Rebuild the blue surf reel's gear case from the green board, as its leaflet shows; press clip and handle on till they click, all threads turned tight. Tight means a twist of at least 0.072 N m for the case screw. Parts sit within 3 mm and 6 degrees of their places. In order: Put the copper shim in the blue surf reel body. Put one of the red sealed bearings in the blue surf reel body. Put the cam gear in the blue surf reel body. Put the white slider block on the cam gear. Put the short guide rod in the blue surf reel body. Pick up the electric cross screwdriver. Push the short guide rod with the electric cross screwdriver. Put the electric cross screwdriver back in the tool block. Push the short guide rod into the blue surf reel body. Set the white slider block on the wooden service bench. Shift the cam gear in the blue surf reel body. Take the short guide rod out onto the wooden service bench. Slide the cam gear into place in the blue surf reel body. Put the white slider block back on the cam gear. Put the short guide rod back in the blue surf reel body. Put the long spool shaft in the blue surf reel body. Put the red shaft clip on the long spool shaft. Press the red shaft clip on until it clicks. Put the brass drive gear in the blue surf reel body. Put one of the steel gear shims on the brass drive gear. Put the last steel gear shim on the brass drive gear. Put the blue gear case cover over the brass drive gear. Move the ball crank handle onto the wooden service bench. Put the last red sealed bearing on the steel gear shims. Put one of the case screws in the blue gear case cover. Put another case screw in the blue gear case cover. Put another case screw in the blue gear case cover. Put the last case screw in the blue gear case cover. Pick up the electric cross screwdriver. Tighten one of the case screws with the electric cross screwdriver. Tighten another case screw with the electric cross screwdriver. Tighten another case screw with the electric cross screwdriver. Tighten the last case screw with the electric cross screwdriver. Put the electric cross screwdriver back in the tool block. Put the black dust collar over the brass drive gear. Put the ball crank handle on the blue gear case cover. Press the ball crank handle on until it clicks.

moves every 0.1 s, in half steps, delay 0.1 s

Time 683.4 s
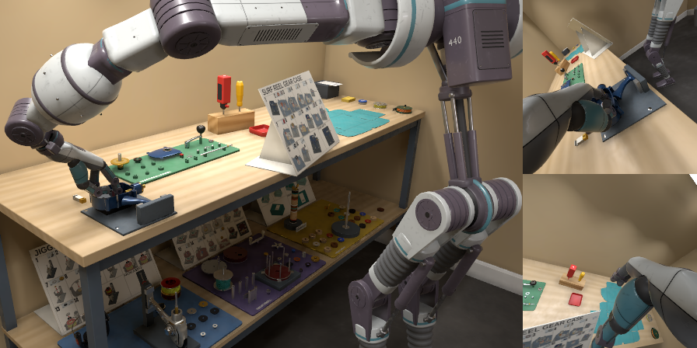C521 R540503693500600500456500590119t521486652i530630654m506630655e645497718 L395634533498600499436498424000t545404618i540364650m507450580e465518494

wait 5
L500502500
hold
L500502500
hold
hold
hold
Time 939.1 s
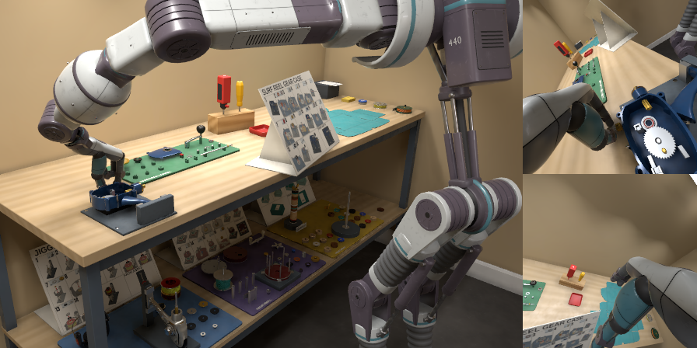C521 R540503693500600500456500590119t521486652i530630654m506630655e645497718 L398640567501600501445501417000t521456653i524427655m509446587e459522505

hold
Lm500500496
hold
L500498500m500500496
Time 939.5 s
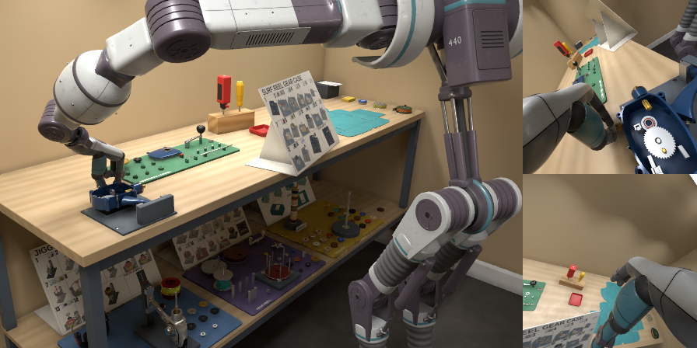C521 R540503693500600500456500590119t521486652i530630654m506630655e645497718 L398640567501600501445501417000t521456653i524427655m509446583e459522505

L500494500
L498490500m500499498
L494486501500502500500
L486486501500504500500
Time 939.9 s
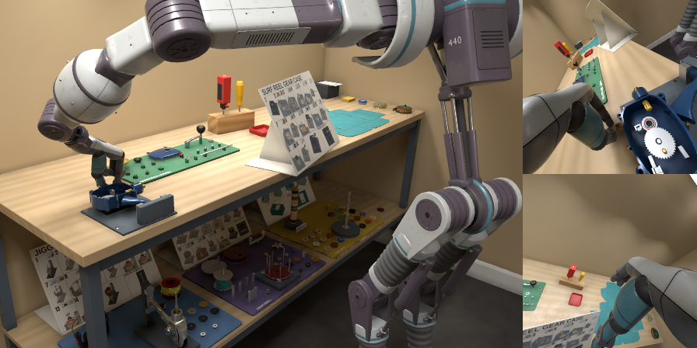C521 R540503693500600500456500590119t521486652i530630654m506630655e645497718 L398639567501600501445501417000t521456653i524427655m509446579e459522504

L473486499500504500500
L461490499500506500500
L447496498500510500500
L445502500500510500500
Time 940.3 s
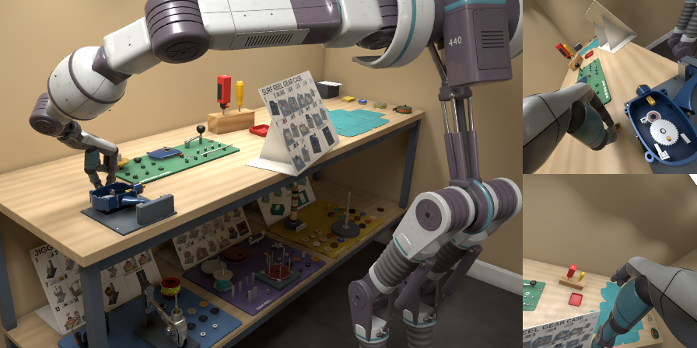C521 R540503693500600500456500590119t521486652i530630654m506630655e645497718 L393636567501600502442502419000t521456653i524427655m509445579e458524508

L453510501500508500500e480532563
L467514500498506500500
L480514502498504500500
L491516498
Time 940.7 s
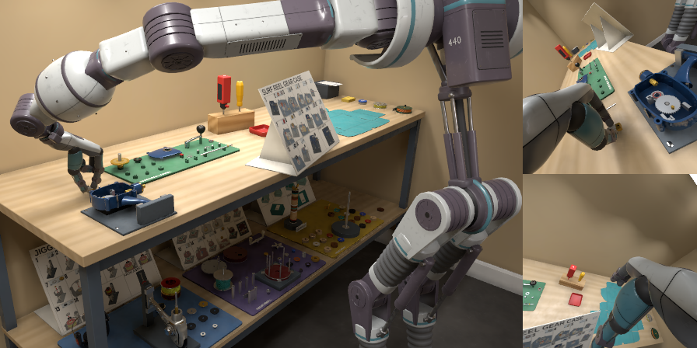C521 R540503693500600500456500590119t521486652i530630654m506630655e645497718 L383638567501600502437503422000t521456653i524427655m509445579e454531520

L496510499
L500506498
hold
Lt501496499i501503499
